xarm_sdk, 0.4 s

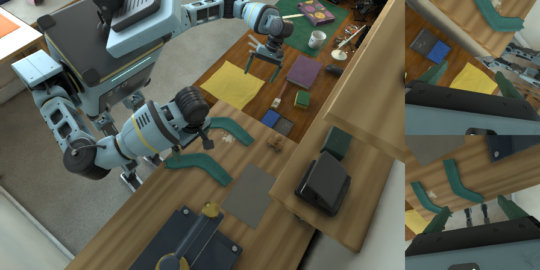R 515 -53 1089, 0 0 -100, 0 -100 0, 110. L 431 451 983, 5 -44 -90, -84 -51 20, 110. Base. Camera 810 -354 1827, -34 41 -85, 72 69 4
right.set_servo_cartesian([515.5, -52.7, 1088.8, 179.9, 0.0, 0.0])
right.set_gripper_position(850)
left.set_servo_cartesian([430.7, 450.6, 983.1, 167.5, -23.1, -54.0])
left.set_gripper_position(850)
base.move(0.0, 0.0, 0.0)

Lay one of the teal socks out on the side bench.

right.set_servo_cartesian([515.4, -52.9, 1088.2, 179.9, 0.0, 0.0])
left.set_servo_cartesian([462.2, 399.2, 973.3, 174.6, -28.5, -79.4])
